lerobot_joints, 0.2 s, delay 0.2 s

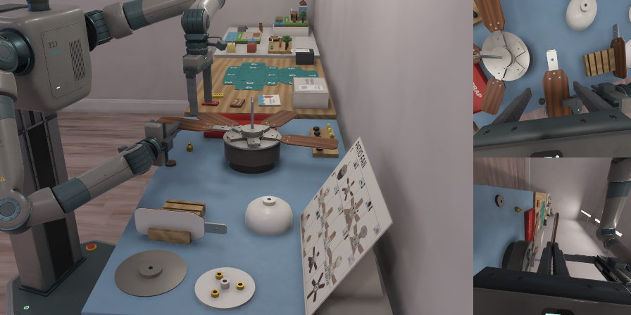R joints 26 32 -44 113 -66 43 -155, 473 52 210, -3 100 0, 0 0 100, 5. L joints 109 28 -103 111 -78 80 83, 544 91 278, 2 0 -100, 4 -100 0, 110. Torso joints 713. Base. Camera 1147 -1209 771, -32 85 -43, 94 35 -1
{"right_j1.pos": 25.7, "right_j2.pos": 32.3, "right_j3.pos": -43.8, "right_j4.pos": 113.4, "right_j5.pos": -66.2, "right_j6.pos": 43.1, "right_j7.pos": -155.4, "right_grip.pos": 4, "left_j1.pos": 108.5, "left_j2.pos": 28.2, "left_j3.pos": -103.0, "left_j4.pos": 111.3, "left_j5.pos": -77.7, "left_j6.pos": 80.5, "left_j7.pos": 82.7, "left_grip.pos": 86, "t1.pos": 712.7, "forward.pos": 0.0, "left.pos": 0.0, "turn_left.pos": 0.0}

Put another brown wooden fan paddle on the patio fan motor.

{"right_j1.pos": 25.7, "right_j2.pos": 32.3, "right_j3.pos": -43.7, "right_j4.pos": 113.3, "right_j5.pos": -66.2, "right_j6.pos": 43.2, "right_j7.pos": -155.5, "right_grip.pos": 0, "left_j1.pos": 107.9, "left_j2.pos": 27.2, "left_j3.pos": -102.7, "left_j4.pos": 112.5, "left_j5.pos": -77.3, "left_j6.pos": 79.9, "left_j7.pos": 84.7, "left_grip.pos": 86, "t1.pos": 712.8, "forward.pos": 0.1, "left.pos": 0.0, "turn_left.pos": 0.0}
